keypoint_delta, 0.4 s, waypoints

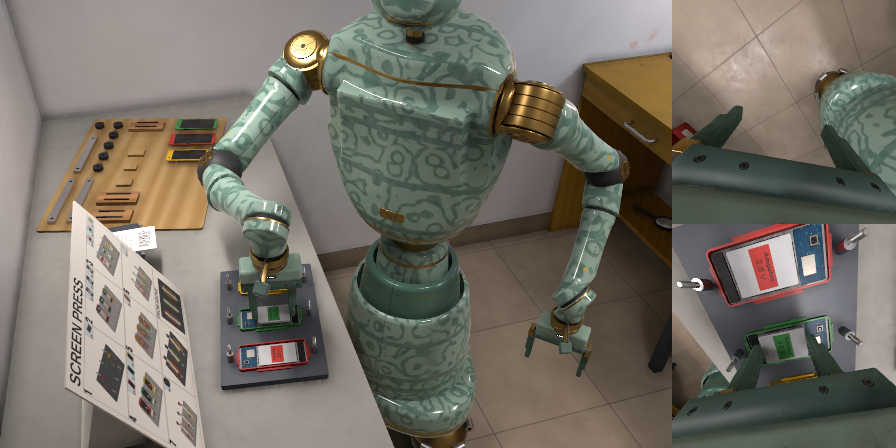R -120 907 897, -1 100 -1, -99 -1 -14, 59. L 514 1216 1037, 0 100 -1, -87 0 49, 110. Base. Camera 1744, 0 61 79, 100 0 0

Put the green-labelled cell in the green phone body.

R498503501498499500507500500 L500500500 B500500500
